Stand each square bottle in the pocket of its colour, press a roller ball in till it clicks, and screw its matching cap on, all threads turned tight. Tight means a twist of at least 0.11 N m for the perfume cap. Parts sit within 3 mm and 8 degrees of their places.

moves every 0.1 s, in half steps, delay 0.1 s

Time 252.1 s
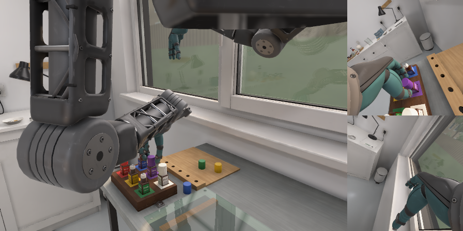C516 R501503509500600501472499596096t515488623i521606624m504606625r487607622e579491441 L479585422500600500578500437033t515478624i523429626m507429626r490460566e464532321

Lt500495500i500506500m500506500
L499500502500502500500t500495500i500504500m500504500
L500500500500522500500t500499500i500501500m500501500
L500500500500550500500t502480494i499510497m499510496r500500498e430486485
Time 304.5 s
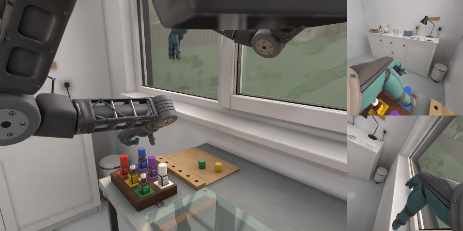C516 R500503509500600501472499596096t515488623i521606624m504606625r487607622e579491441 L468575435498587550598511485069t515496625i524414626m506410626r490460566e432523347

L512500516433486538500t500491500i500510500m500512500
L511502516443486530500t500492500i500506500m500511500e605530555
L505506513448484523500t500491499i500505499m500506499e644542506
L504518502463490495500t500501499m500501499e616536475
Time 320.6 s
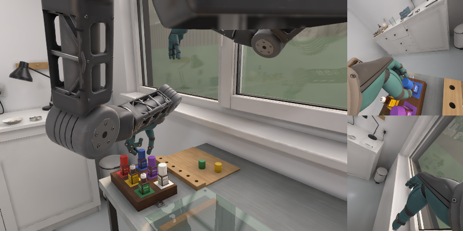C516 R501503509500600501472499596096t515488623i521606624m504606625r487607622e579491441 L469585437500600500599500484034t515477624i524429626m506429625r490460566e458532349

Lt500496500i500506500m500505500
L499500502500502500500t500496500i500505500m500505500
L499500502500524500500
L500500500500554500500t500496500
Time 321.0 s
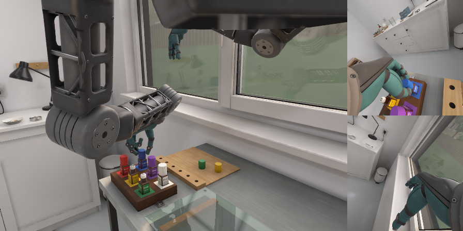C516 R501503509500600501472499596096t515488623i521606624m504606625r487607622e579491441 L469585437500600500599500484023t515473624i524435626m506435625r490460566e458532349

L498502499500586500500t501491498i499505498m500504498
L498502499500608500500t503472489i498515494m499513493r500499498e382462455
L500500500501620498500t505458478i496523490m499521489r500500497
L498498499501624498500t504460479m499519490
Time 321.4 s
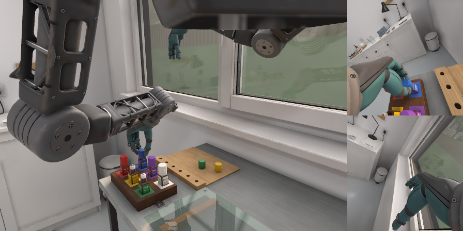C516 R501503509500600501472499596096t515488623i521606624m504606625r487607622e579491441 L469585437499600500569500427017t516469624i524438625m505438624r490459565e435525340

L501498498501624498500t504461480i497523490m500520490r500500497e378418494
L501498498501622498500t503463481m500519491r500500497
L500498500499610497500t502467484i499521492m501517492
L500500500499596497500t501473489i496516495m499515494r500500497
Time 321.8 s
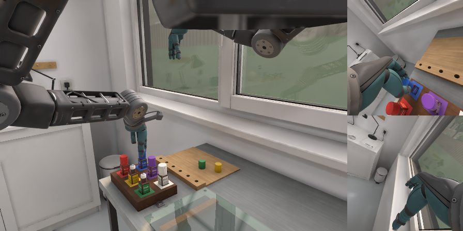C516 R500503509500600501472499596096t515488623i521606624m504606625r487607622e580491441 L469585437499600500489500401016t515468624i525438625m505437625r490460561e413509342

L500500500499586497500t501481493i497512496m501510496
L497500501499576497500t501487496i498509497m500507497r500499497
L497500501499566497500t500491498i499507498m500506498
L499498502501564498500t500493499i499505499m500504499r500499498e485454559
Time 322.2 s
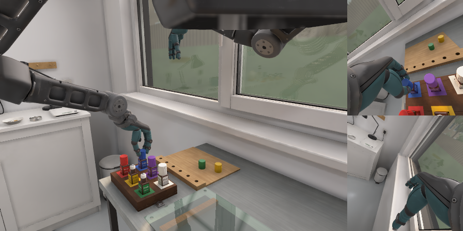C516 R500503509500600501472499596096t515488623i521606624m504606625r487607622e579491441 L469585436500600500441500419017t515470624i524438625m506437625r490459558e407499351

L500500500500564500500t500493498r500499499
L499500502500568500500t501488496i499506498m500505498r500499499
L503500499498572499500t501489497r500499499
L502498501498576499500t501487497i499507498m500506498
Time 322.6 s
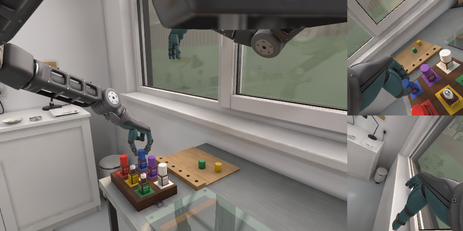C516 R501503509500600501472499596096t515488623i521606624m504606625r487607622e579491441 L468585437500600501409500460018t515471624i524438626m506437625r490458556e407494363

L502498501500590500500t501481494i498510497m500509497
L501500503500610500500t502476491i497513495m500511495e548510580
L502500501500622500500t501478493i498512496m500510496
L501500503500626500500t501479493i498512496
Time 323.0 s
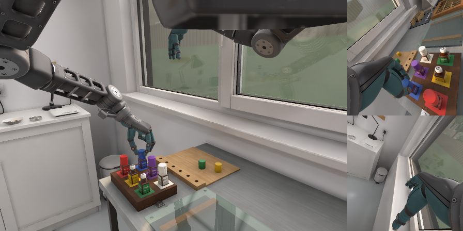C516 R500503509500600501472499596096t515488623i521606624m504606625r487607622e579491441 L469586437500600501404500526017t515470624i524438625m507438625r490457556e416496377

L502500501500626500500t501480493m499510496e572494590
L502500501499624502500t501483495i498510497m499508497
L499500502499602502500t501485496i498508498
L500500500499576502500t499487496m500506498
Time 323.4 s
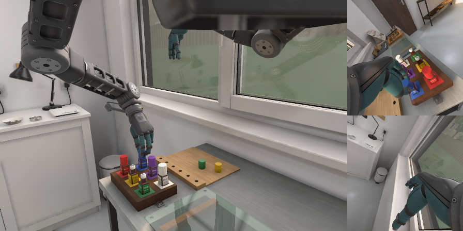C516 R500503509500600501472499596096t515488623i521606624m504606625r487607622e579491441 L469586437501600501449500586017t516470624i525438625m506438625r490457556e426495390

L500500500501544503500t496489497i498508498m500503499
Lt494491497i499507498m501502499
Lt493492498i499507498m501501499
Lt493493498i499506498
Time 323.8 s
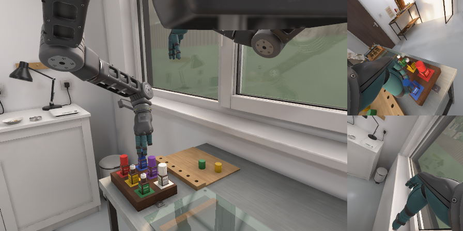C516 R501503509500600501472499596096t515488623i521606624m504606625r487607622e579491441 L469585437500600500483500598018t519471624i524437626m506439625r490457556e432494394

L499500502500502500500t494494498r500500501
Lt498497499i500502499m500501500
L500500500500500500500t501500500i500499500m499500500r500500499
L498490499t503502500i500497500m500497500r500500499
